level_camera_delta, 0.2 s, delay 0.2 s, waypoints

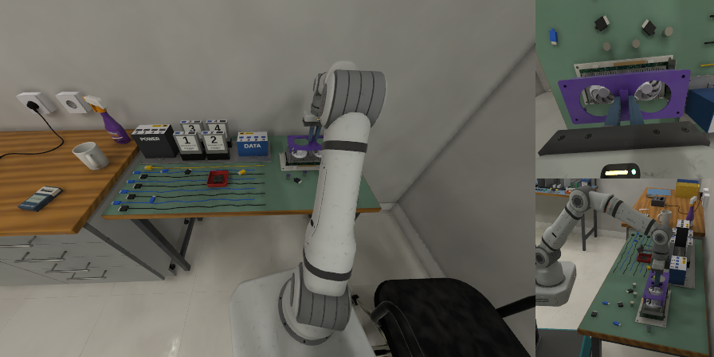R 203 455 682, 0 100 1, -100 0 -3, 13. Camera 590, 0 72 69, 100 0 0

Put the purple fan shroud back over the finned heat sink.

R500507500500500500487
